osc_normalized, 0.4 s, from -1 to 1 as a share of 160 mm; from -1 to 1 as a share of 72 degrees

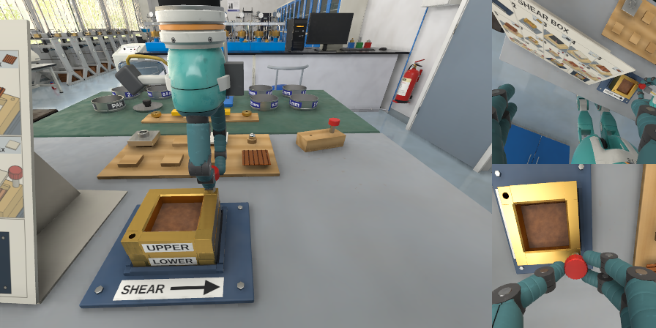R 418 -92 97, 1 -1 -100, 91 -41 1, 17, tips 0 -17 144, 12 18 147, -12 15 146. L 504 205 425, 0 0 -100, 0 -100 0, 126, tips 0 75 145, 12 -74 147, -12 -74 147. Base. Head -25 33. Camera 189 -38 258, 76 -35 -54, -42 -91 0

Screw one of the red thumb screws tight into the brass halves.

[0.010, 0.006, -0.002, -0.001, -0.002, -0.657, 0.98, 0.000, 0.000, 0.000, 0.000, 0.000, 0.000, 0.000, 0.000, 0.000, 0.000, 0.000, 0.000, 0.000, 0.000, 0.000, -1.00, 0.000, 0.000, 0.000, 0.000, 0.000, 0.000, 0.000, 0.000, 0.000, 0.000, 0.000, 0.000, 0.000, 0.000]
